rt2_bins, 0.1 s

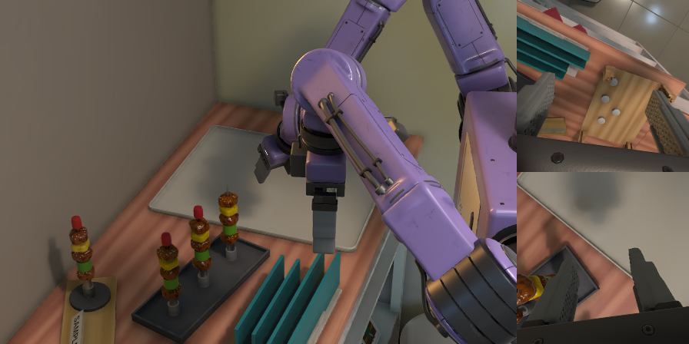R 457 -279 181, 31 -45 -84, -83 -56 0, 53. L 342 165 402, 0 0 -100, 0 100 0, 94. Base. Camera 313 1070 1089, 11 -82 -56, -99 -11 -3

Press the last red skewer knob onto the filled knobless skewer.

0 122 118 125 127 128 113 112 128 128 128 128 128 128 0 128 128 128
